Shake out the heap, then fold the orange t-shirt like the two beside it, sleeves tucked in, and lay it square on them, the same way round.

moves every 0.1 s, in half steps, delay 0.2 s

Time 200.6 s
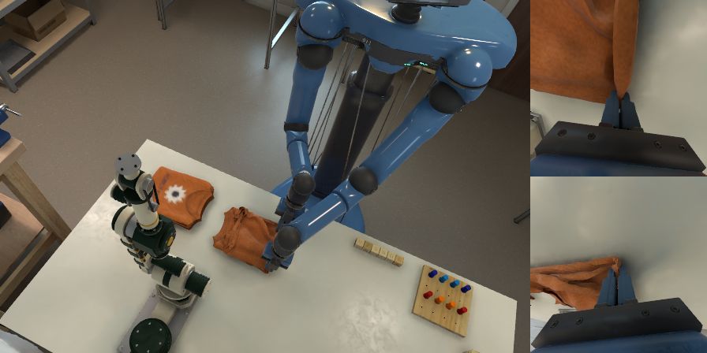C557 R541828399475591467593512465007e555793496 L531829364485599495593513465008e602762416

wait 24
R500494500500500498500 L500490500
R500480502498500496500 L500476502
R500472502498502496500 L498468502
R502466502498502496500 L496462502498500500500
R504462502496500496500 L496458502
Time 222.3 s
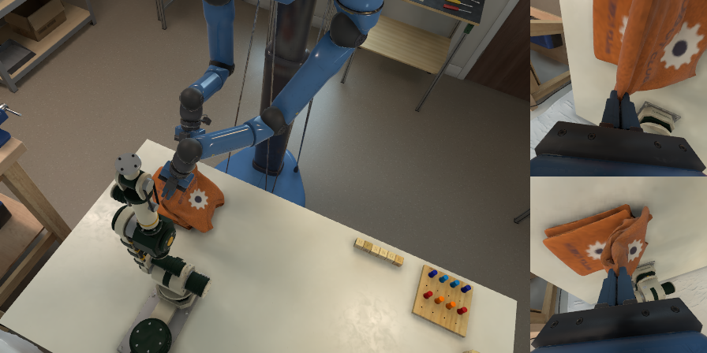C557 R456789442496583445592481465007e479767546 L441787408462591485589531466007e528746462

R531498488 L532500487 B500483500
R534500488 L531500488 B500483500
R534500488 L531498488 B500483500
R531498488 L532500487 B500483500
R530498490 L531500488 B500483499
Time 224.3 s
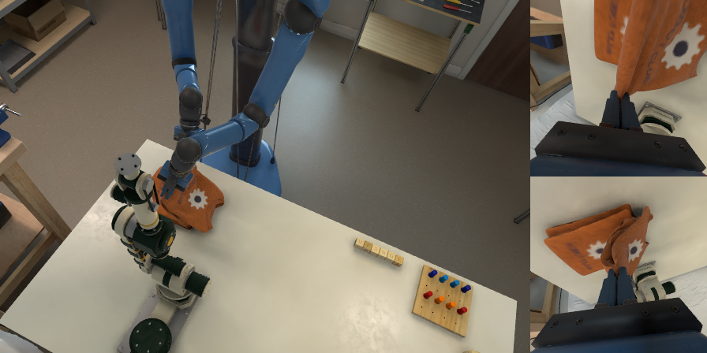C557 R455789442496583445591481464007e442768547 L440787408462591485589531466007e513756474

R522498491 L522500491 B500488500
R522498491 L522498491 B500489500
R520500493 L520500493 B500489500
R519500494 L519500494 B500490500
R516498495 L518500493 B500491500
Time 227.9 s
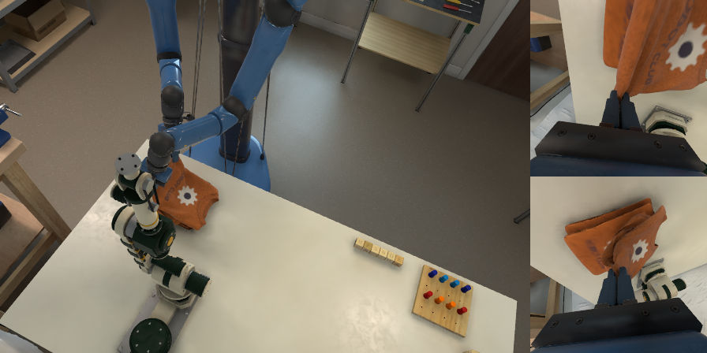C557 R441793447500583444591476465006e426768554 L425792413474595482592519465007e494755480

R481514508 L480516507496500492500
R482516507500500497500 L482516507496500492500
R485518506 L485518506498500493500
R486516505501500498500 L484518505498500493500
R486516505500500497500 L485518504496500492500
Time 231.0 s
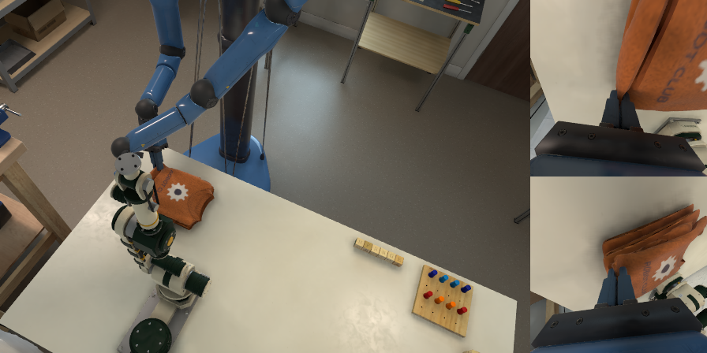C557 R424817453516582445587462468007e428767564 L408818419504596471592485465008e469736476

hold
R499512502
R499510502503500502512 L506512499501500498511
R499504502 L506504499
R499498502504500501521 L506496499503500500521
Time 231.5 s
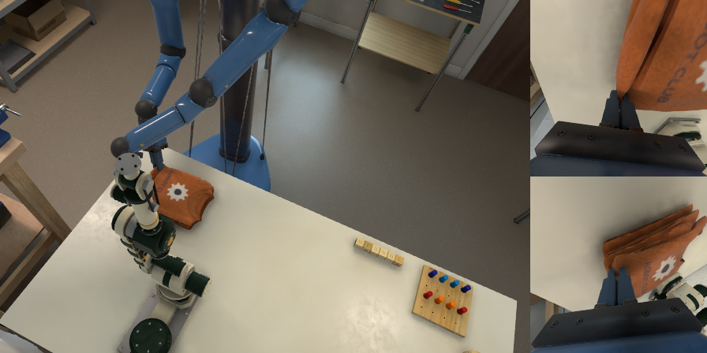C557 R424817453516581444586461468007e429767564 L408819419505596471592484465008e468735476

R499496502 L504496498
R500492497 L501494498
hold
R500496503 L500498503
R495498504502500501500 L495498504499500502500
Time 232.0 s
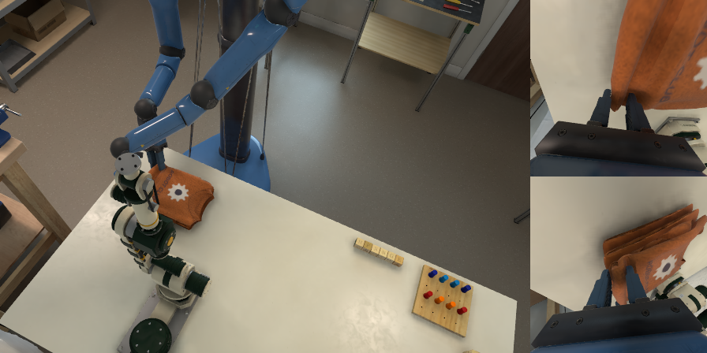C557 R424816453516583446586462467028e428767564 L409818419506596472592485465029e469737477

R489500504 L489500504500500503500
R484498505502502501500 L485498506504500505500
R482496507503502502500 L481494506504500505500
R478494509 L478494509502500507500
R476492509 L476492509501500508500
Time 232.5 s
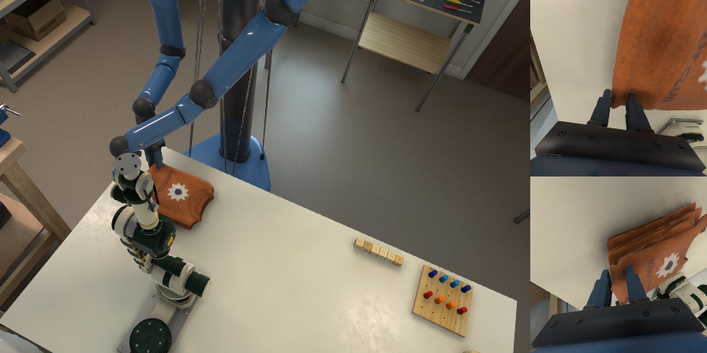C557 R421816454515583447587463466028e429767564 L406817420503596474593488464029e469736477

R478490509 L478488509500500507500
R481486508 L482484507500500507500
R485480506500500503500 L489480504502500507500
R488474503501500506500 L492476504504500505500
R490472503502500504500 L496472502502500504500
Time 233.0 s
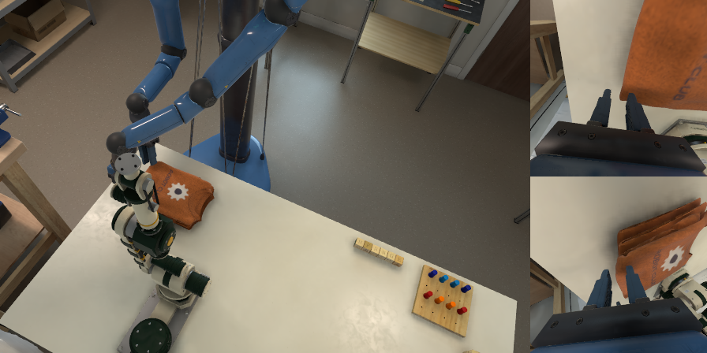C557 R416813456514584447587464466028e430767564 L401814422497597474593493464029e468736478

R492470504502500504500 L496470502501500506500
R492470504 L499472502502500504500
R492472504500500503500 L502474501
R494474505 L501472498502500501500
R496476505502500501500 L501474498
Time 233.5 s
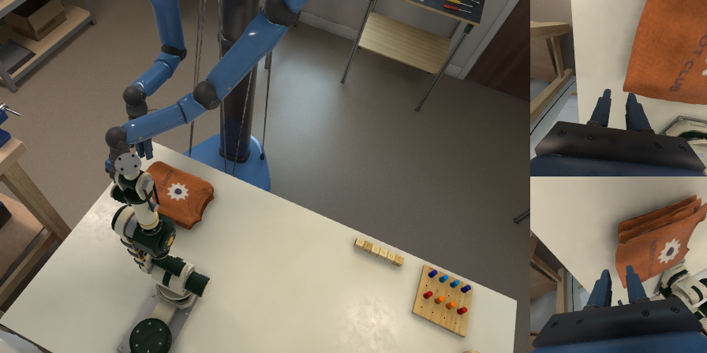C557 R413805457511585448588468465028e430767563 L400806423492597476593499464029e471739479

R496476505502500501500 L503476500503500500500
R496476505500500503500 L503476500
R499476504500500503500 L504478498
R499480504 L506480499
R499488502 L504488498
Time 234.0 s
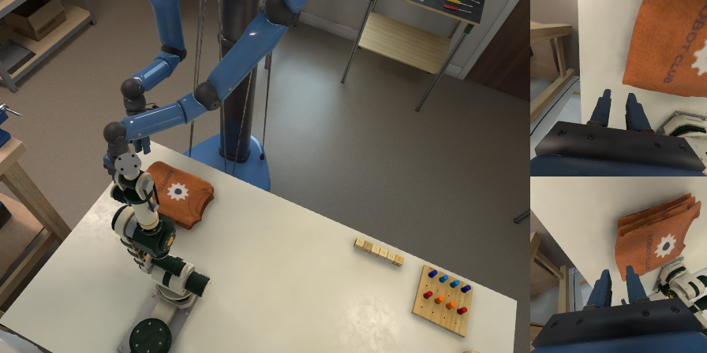C557 R412799459509585449589469465028e430767563 L400800423492597478593500464029e472740479

hold
L500500500502500501500
hold
L500500500500500500500
R499498502502500501538 L504498501500500500537
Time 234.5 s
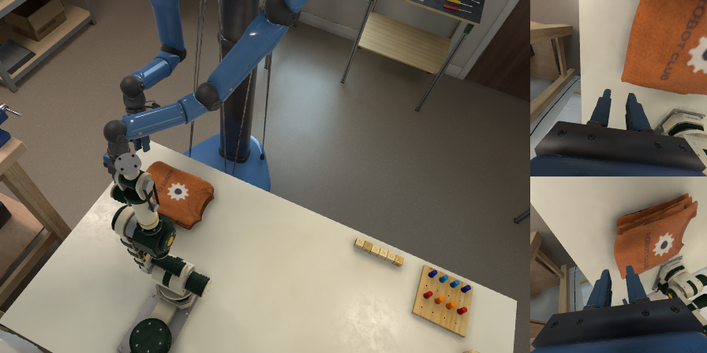C557 R412796459509586449589470465028e430767563 L401797422492597479593500464029e473741479

R491490508 L524486498499500502500
R482484514502498501500 L546474492499500504500
R480482517 L558468489499500504500
R478480516502500501500 L563468489499500504500
R477482518503500502500 L566472492499500504500
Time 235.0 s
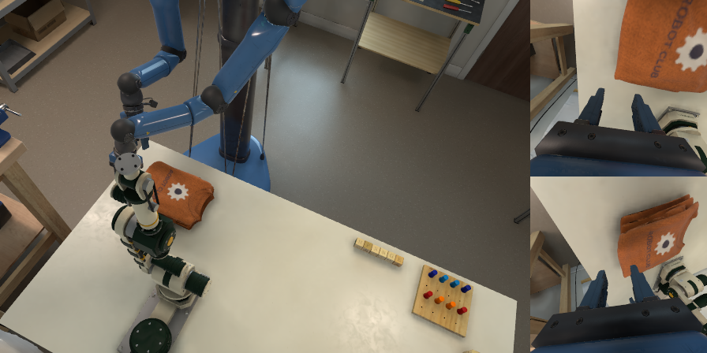C557 R409794461509586450589471466049e430767562 L407793421490597478593502464057e477745480

R476484515503498502528 L569478491499500504528
R478488513503498502500 L574484491499498504500
R479490512503500502500 L578488493499498504500
R482492511503500502500 L581492495499500504500
R482492511504500501500 L584492495499500504500
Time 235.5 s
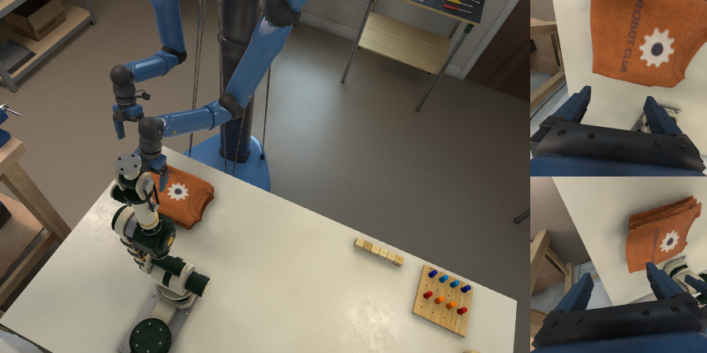C557 R403790466508587452590473466094e430767561 L427787419485596477593506464094e491754483

R483492510504498501500 L587492497499500504500
R483492510503500502500 L587492497496500505500
R483494510503500502500 L588494499496498505500
R483494510503500502500 L591494498499498504500
R483494510504500501500 L590496497499500504500
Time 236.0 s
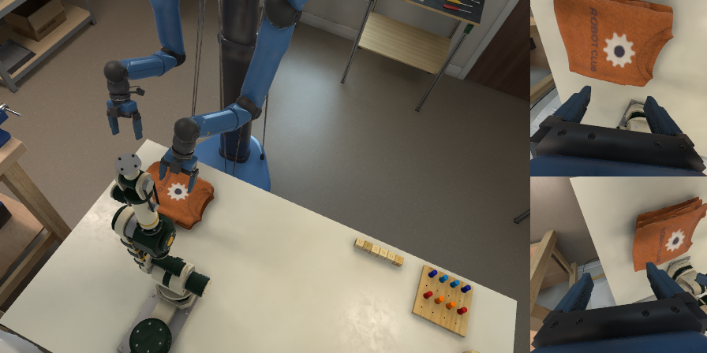C557 R398788468507589455591476465094e430768559 L450785418480595475593510464094e506762489

R482494507504498501500 L586498495499500504500
R482494507505498504500 L586500492499498504500
R480494507 L586502492501498506500
R481494508503500502500 L583502492501500506500
R482494507503500502500 L580500493499500504500
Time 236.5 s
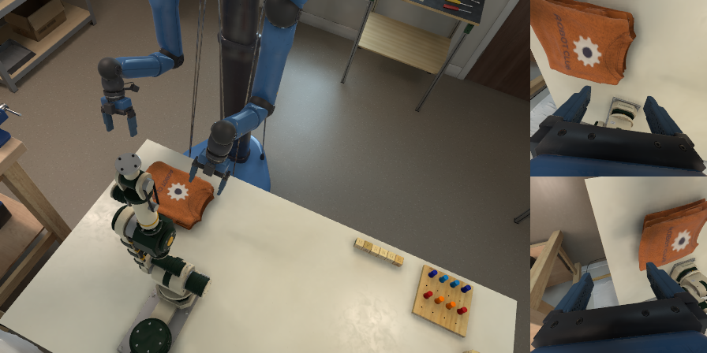C557 R393786470506591458591478466094e428768556 L473784417475593474592515465094e518765496

R482496507503500502500 L578502493499500504500
R482496507503500502500 L574502491501500506500
R482496507503500502500 L573502489501498506500
R484496505 L570504490499498504500
R486496505502500501500 L564504491499500504500
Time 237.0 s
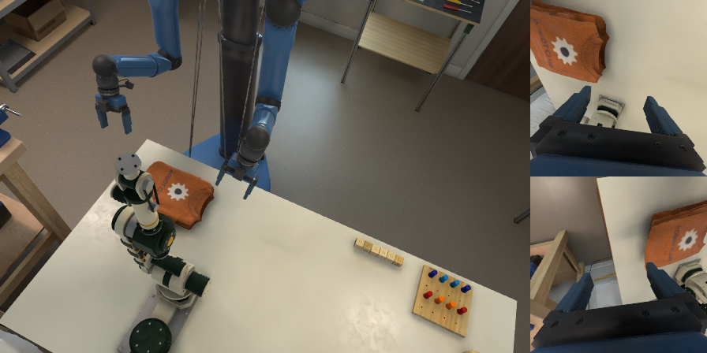C557 R388785473504592461592481465094e427768553 L497784414469592474591521465094e525767500

R488496506503500502500 L556504492500500503500
R492496504 L535502494
L511500498500500500500
hold
hold
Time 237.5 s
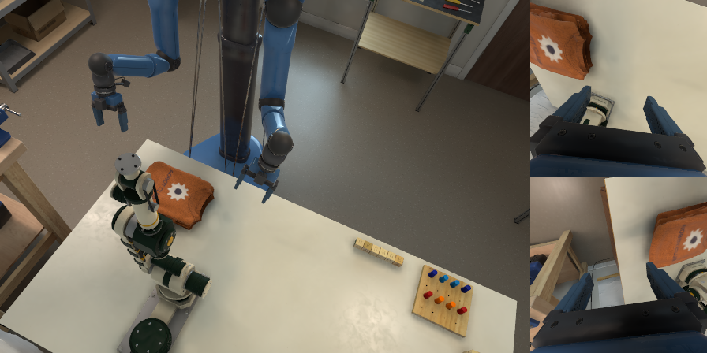C557 R385784474503593463592483465094e425768551 L511785412466591474591524465094e528767499

hold
R500500500
hold
hold
hold
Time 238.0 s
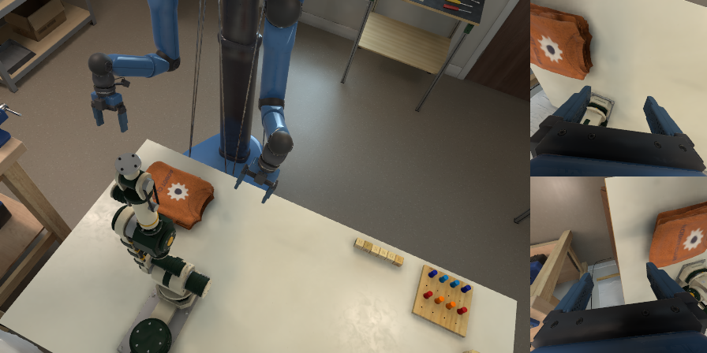C557 R384784474503593463592483465094e425768551 L510785412466591474591524465094e528767499

hold
hold
hold
hold
hold
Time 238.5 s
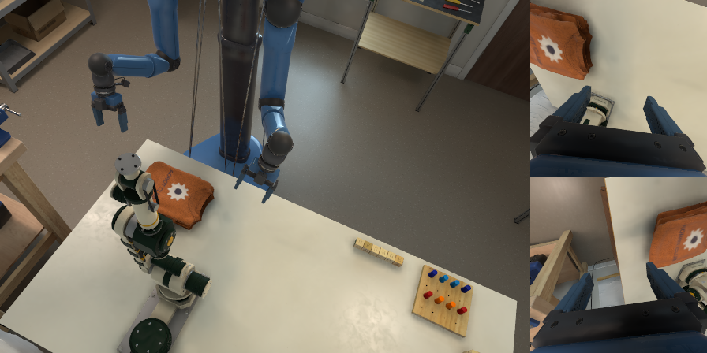C557 R384784474503593463592483465094e425768551 L510785412466591474591524465094e528767499

done
